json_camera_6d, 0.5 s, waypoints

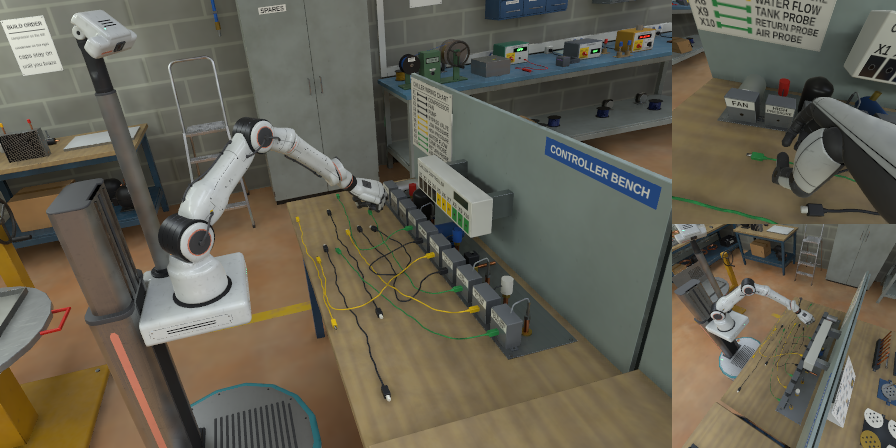R 145 -72 1910, 9 59 80, 99 -12 -3, 3, tips 24 49 154, 25 85 157, 9 62 105, -14 57 94, -30 55 84. Base. Camera 912, -11 -88 -47
{"arm": {"position": [0.145, -0.072, 1.910], "rotation": [-0.076, -0.801, 0.594, 0.993, -0.116, -0.028], "gripper": 0.003, "thumb": [0.024, 0.049, 0.154], "index": [0.025, 0.085, 0.157], "middle": [0.009, 0.062, 0.105], "ring": [-0.014, 0.057, 0.094], "little": [-0.030, 0.055, 0.084]}, "base": [0.000, 0.000, 0.000]}

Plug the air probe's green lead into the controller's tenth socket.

{"arm": {"position": [0.145, -0.073, 1.968], "rotation": [-0.026, -0.809, 0.587, 0.994, -0.083, -0.071], "gripper": 0.005, "thumb": [0.025, 0.048, 0.154], "index": [0.025, 0.086, 0.156], "middle": [0.009, 0.062, 0.105], "ring": [-0.014, 0.057, 0.093], "little": [-0.029, 0.056, 0.084]}, "base": [0.000, 0.000, 0.000]}
